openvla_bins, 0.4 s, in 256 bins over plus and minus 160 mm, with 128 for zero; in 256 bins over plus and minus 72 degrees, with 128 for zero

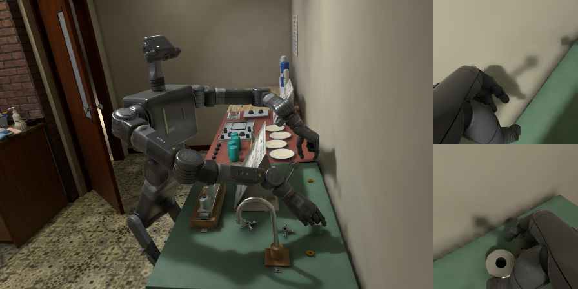R 362 270 1098, 55 65 52, 46 28 -84, 41, tips 15 9 124, 14 85 126, 6 43 75, -10 40 66, -21 39 59. L 382 51 1252, 11 93 36, -84 -11 54, 21, tips 15 -22 124, 15 -72 125, 6 -43 75, -10 -40 66, -21 -39 60. Base. Camera 747, -11 -92 -36

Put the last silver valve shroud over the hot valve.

129 141 135 127 128 128 108 128 128 128 128 128 128 128 128 128 128 128 128 128 128 128 128 128 128 128 128 128 56 128 128 128 128 128 128 128 128 128 128 128 128 128 128 128 128 128 128
